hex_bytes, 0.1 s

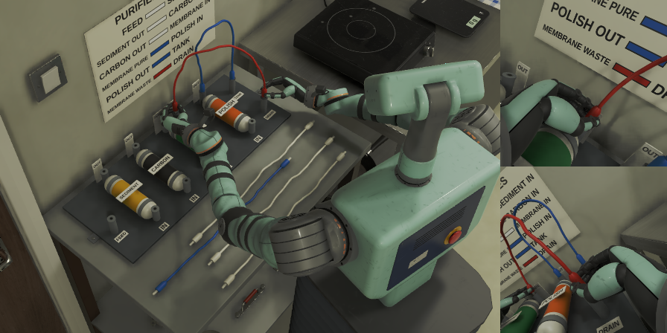R 70 1326 1317, -93 8 -36, -37 -6 93, 9, tips 15 31 103, 18 52 105, 3 53 105. L -186 1324 1249, -6 28 96, 100 2 5, 8, tips 18 -27 104, 23 -49 106, 4 -48 105. Base. Camera 1411, 1 78 62, 100 -2 0

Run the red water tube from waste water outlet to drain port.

8037FC7FE800800800FFF8008008008008008008008008007FB7EF7FF800800800FFF800800800800800800800800800800800800
